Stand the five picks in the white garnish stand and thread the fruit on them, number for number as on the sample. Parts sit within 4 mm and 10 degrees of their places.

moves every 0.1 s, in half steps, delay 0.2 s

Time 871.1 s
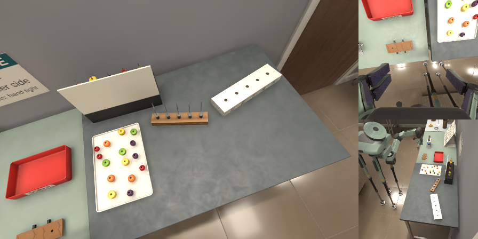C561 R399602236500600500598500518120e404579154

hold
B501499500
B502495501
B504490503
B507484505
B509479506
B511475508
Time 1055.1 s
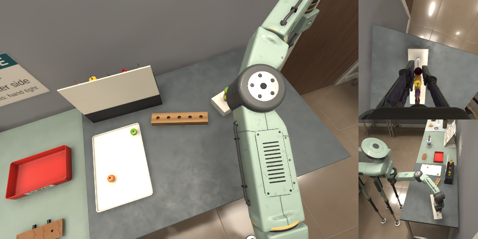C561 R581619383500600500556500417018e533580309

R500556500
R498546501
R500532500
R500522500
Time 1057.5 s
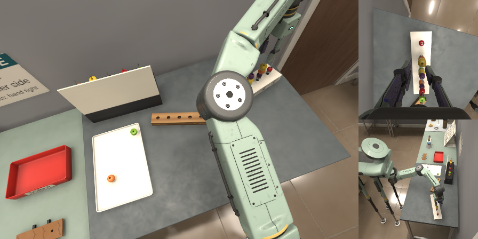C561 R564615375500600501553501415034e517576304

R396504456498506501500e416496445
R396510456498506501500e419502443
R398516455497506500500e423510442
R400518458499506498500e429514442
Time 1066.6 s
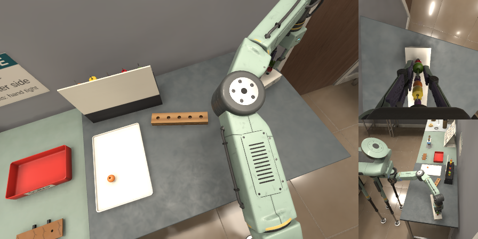C561 R579632381500600500556500417024e526583309

hold
hold
R500500500500500500510
hold
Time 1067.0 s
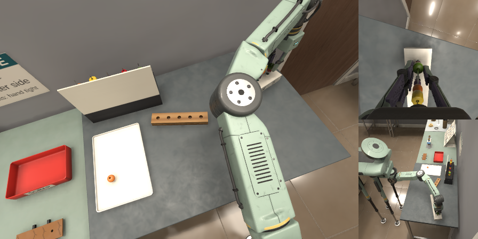C561 R579634381500600500556500417024e525585310

hold
hold
R500498500
R500484500
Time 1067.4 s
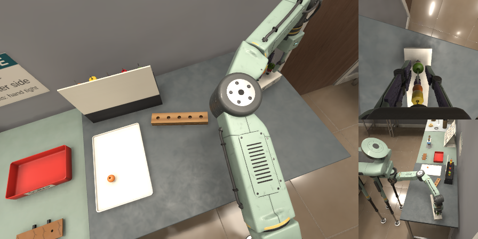C561 R579634381500600500556500417034e525585310

R500464500
R496440498
R488426492
R463440474e468462477
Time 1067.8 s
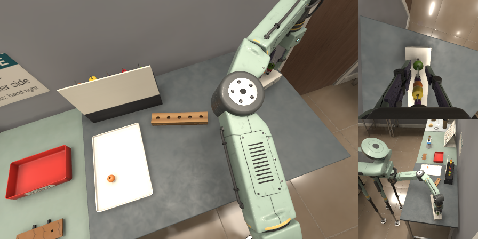C561 R579629381500600500556500417034e526584309

R433462454e425466463
R410488442e396478454
R406504438e392490449
R402512436e395494442
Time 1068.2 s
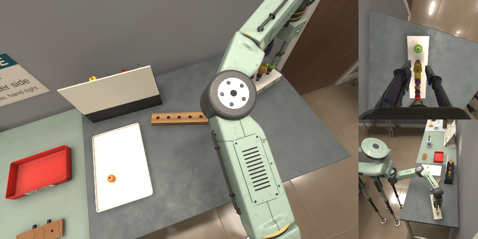C561 R569618375500600501556501417034e519577305

R402512436e401498437
R405512436e409504435
R405514436e416504430
R404514434e422504425
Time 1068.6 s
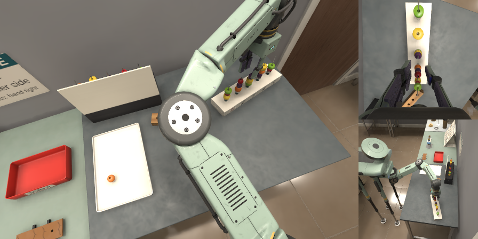C561 R550620361500600501556501417034e497575293

R402512433e426506421
R404512434e432512419
R402514436e438514416
R401514434e443516412
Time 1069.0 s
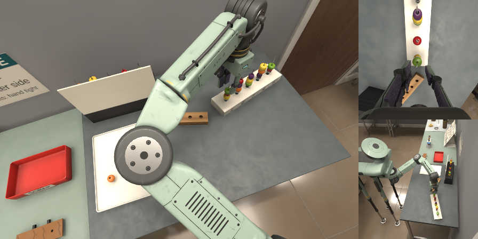C561 R530622348500600501556501417034e480576277

R401514434e449516410
R405512436e457518414
R402512436e463520411
R405512436e468522412
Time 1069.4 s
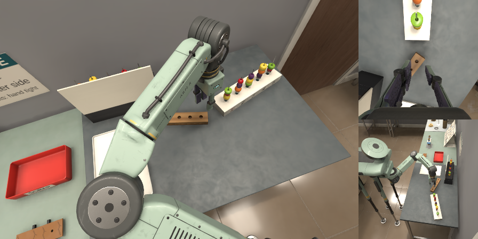C561 R510625334500600501556500417034e468579258

R404514434e474522412
R405512436e479522416
R404512434e485522416
R405512436e490522420
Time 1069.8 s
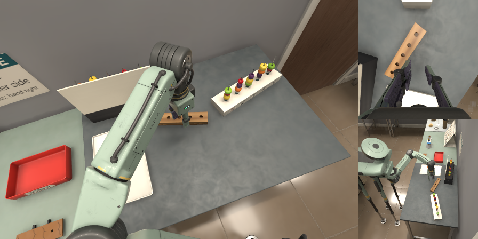C561 R490628321500600500556500417034e461584239

R405512436e494522424
R406510438e503504425
R405512436e511486426
R405512436e512494433
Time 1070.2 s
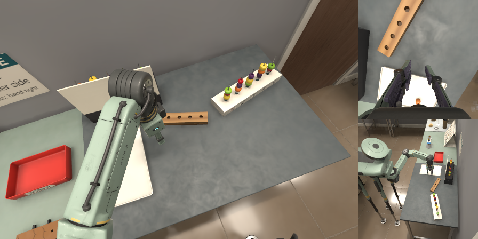C561 R470630307501600500555500417034e458589222

R405512436e508510441
R406512438e506518448
R405512436e505520456
R409518438e506518461
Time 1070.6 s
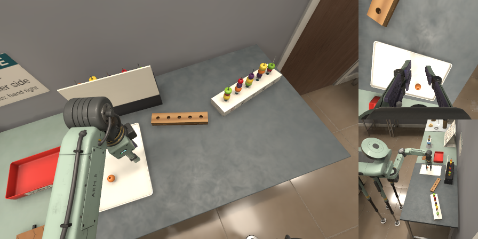C561 R450633294501600500555500417034e460589207

R414526444e506520466
R442532462e502520480
R472532482e499518490
R491520495
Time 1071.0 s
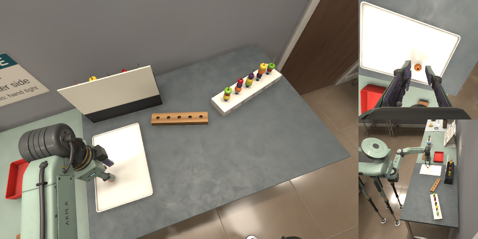C561 R431637282501600500556500417034e461593199

hold
hold
hold
hold
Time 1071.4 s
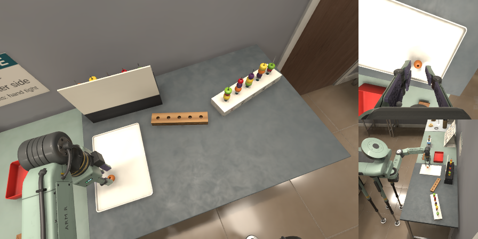C561 R429640280500600500556500417034e461596197

R500510500
R500522500
R500534500
R500540500
R500534500
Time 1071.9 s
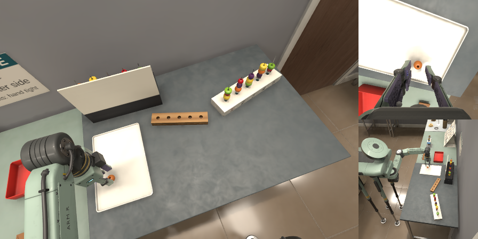C561 R429642280500600500556500417034e461597197

R500524500
R500512500
hold
hold
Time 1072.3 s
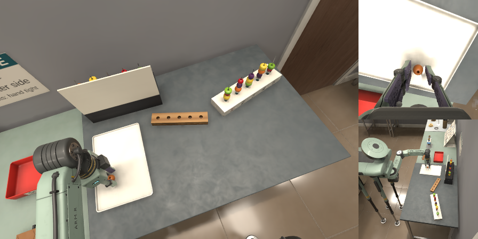C561 R429649280500600500556500417034e461601197

R500500500500500500486
hold
hold
hold
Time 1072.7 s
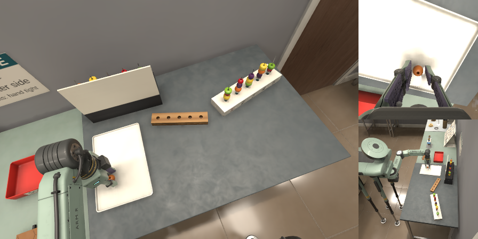C561 R429650280500600500556500417030e461601196

R500498500e502492499
R500486500e501486502
R504476502e503482500
R524472516
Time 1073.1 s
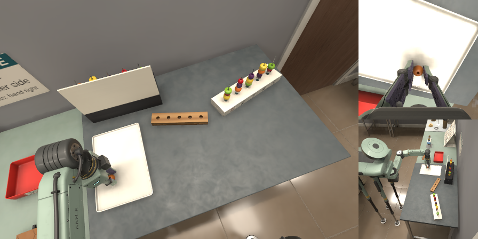C561 R429650280500600500556500417023e461601196

R548472533
R572470549
R583470556e494476536
R591470562e493472545
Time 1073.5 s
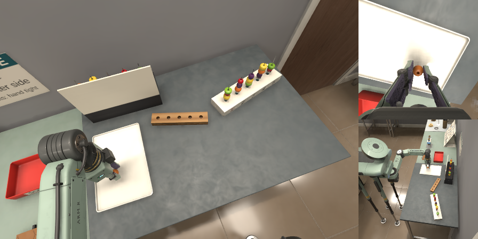C561 R436644285500600500556500417023e461598198

R590472561e494472549
R592474561e494478555
R592474561e496476561
R590472561e498474564
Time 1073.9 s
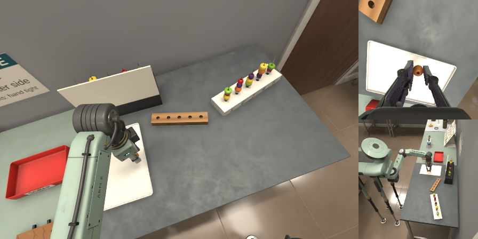C561 R455638297500600500556500417023e459592207

R591472562e501472570
R591474562e505472574
R590476561e509472576
R590474561e513474578
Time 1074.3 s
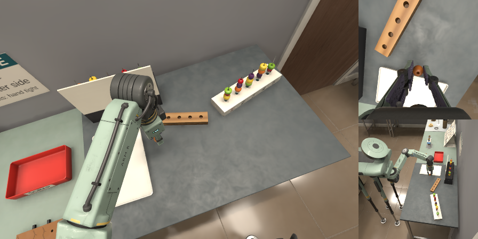C561 R474632310500600500556500417023e459586221

R591472562e518472581
R590474561e521474579
R590476561e528474583
R592474561e533476587
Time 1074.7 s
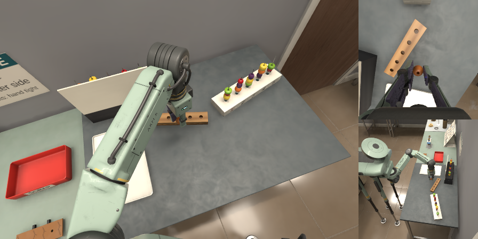C561 R493626323500600500556500417023e462580238

R591476559e539476585
R592474561e540494592
R591476562e541510596
R592476564e550504594
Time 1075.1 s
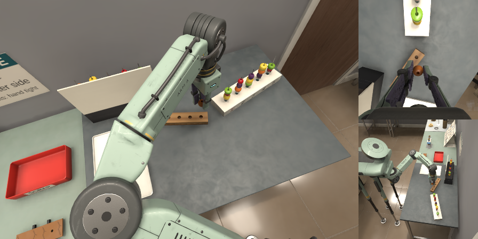C561 R512621336500600499556500417023e469575255

R590478561e558488579
R592476561e567484577
R594478562e574488576
R591480562e577490571
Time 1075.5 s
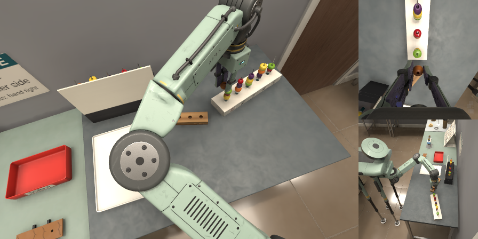C561 R531616349500600499556499417023e479575275

R591480562e583492566
R594478562e591494565
R592482561e595500561
R592484564e604500556
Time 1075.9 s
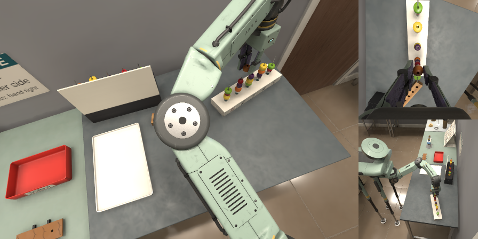C561 R550612362500600499556499417023e496572290

R592488564e613504551
R590492561e615508545
R584500557e616514536
R560512544
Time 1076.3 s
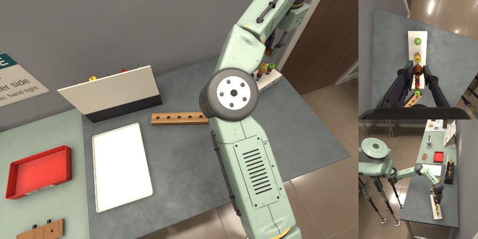C561 R570608375500600499556499417023e518573303

R532522526
R509516511
hold
hold
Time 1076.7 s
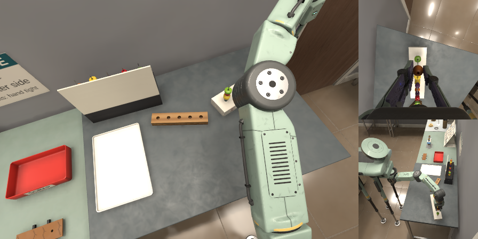C561 R581611382500600500555500417023e537576308

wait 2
R499512498
R497526497
R496538498
R496540498
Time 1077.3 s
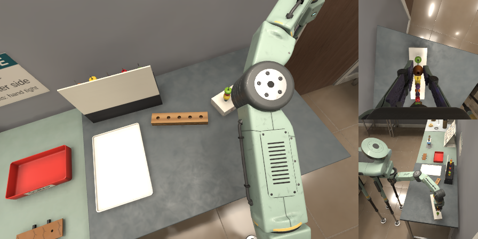C561 R581612382500600500556500417023e536577308

R499544498
R500548500e481514503
R500546500
R500538500
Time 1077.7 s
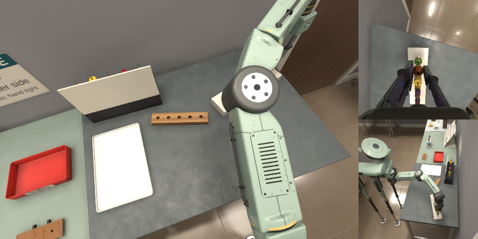C561 R580620382500600500555500417023e531580309

R500530500
R500522500
R500512500
hold
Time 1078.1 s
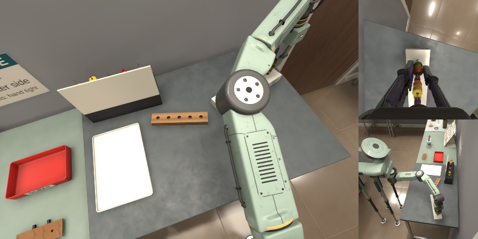C561 R580629382500600500556500417023e528583310

hold
hold
R500500500500500500517
hold
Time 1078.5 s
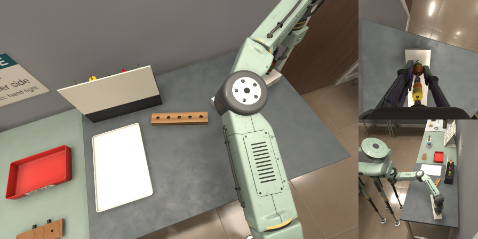C561 R580630382500600500556500417023e528584310

hold
hold
hold
hold
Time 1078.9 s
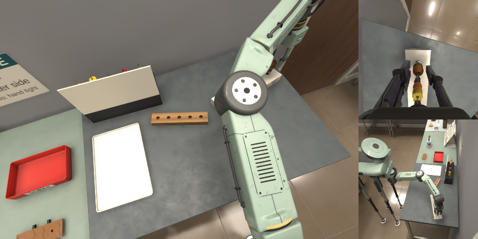C561 R580630382500600500556500417040e528584310

R500492500
R500476500
R500456500
R500438500
R499436490e515466490
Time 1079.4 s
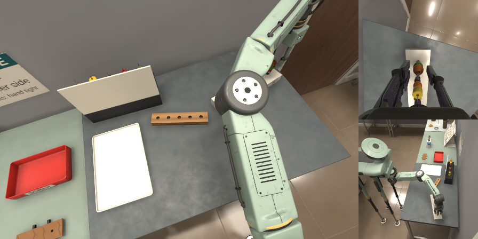C561 R580628382500600500556500417040e528583310

R495442475
R487442453
R483436433
R483430420
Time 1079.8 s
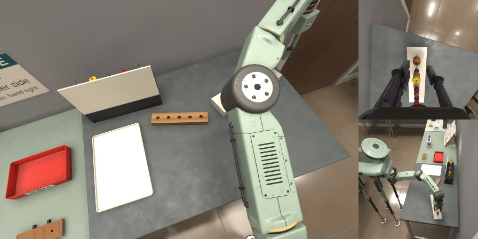C561 R580615380500600500555500417040e530577308

R482434419e450454459
R484444430
R487460451
R495478473
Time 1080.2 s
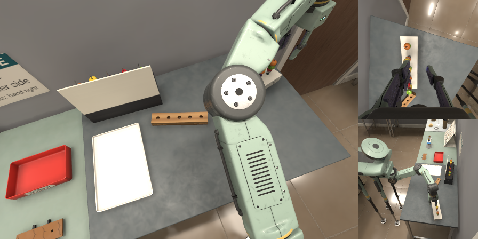C561 R577602365500600501555501417040e519569300

R498492488
hold
hold
hold
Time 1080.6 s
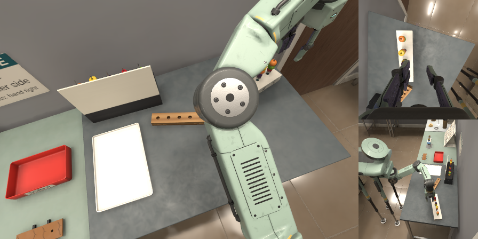C561 R575596357500600501556500417040e515565296

hold
hold
hold
hold
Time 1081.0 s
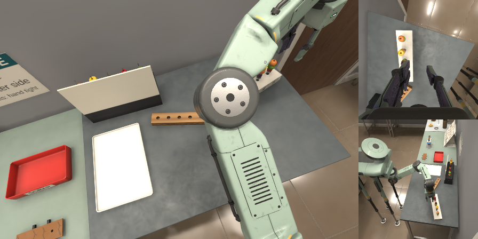C561 R575596357500600500556500417040e515565297

hold
hold
hold
hold
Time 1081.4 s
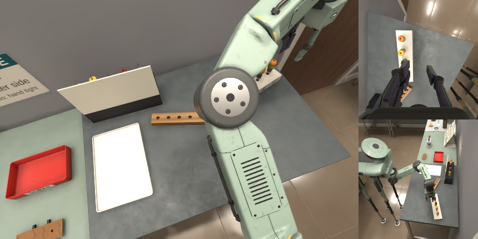C561 R575596357500600500556500417040e515565297

done
